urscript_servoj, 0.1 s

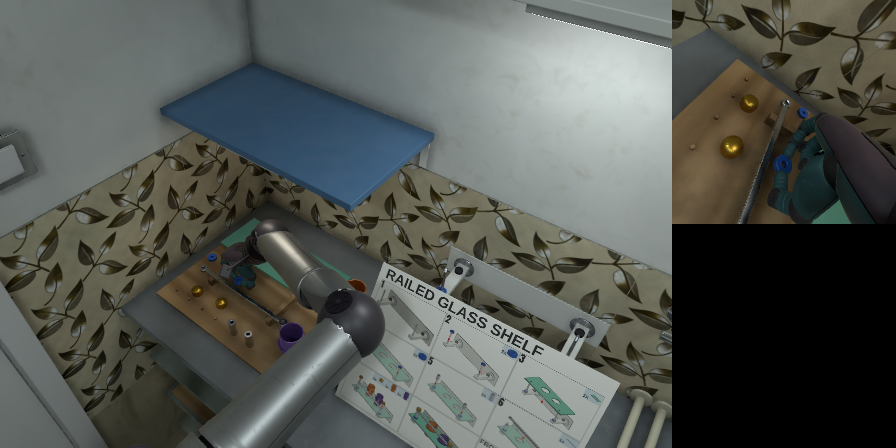R joints 6 80 67 74 -53 38 -34, 547 377 893, 0 0 -100, 8 100 0, 9, tips 18 30 106, 18 63 108, 7 45 63, -10 43 56, -22 42 51. Torso joints 741. Base. Camera 24 -288 1834, 59 44 -68, 60 -80 0
servoj([0.1033, 1.4031, 1.1736, 1.2973, -0.9299, 0.6637, -0.5918])
rq_move(232)
set_thumb([0.018, 0.030, 0.106])
set_index([0.018, 0.063, 0.108])
set_middle([0.007, 0.045, 0.063])
set_ring([-0.010, 0.043, 0.056])
set_little([-0.022, 0.042, 0.051])
set_torso([0.741])
set_base([0.000, 0.000, 0.0000])

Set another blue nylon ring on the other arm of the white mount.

servoj([0.1915, 1.3214, 1.1462, 1.4055, -0.9293, 0.6008, -0.4921])
rq_move(255)
set_thumb([0.018, 0.032, 0.105])
set_index([0.019, 0.058, 0.106])
set_middle([0.007, 0.045, 0.062])
set_little([-0.021, 0.041, 0.051])
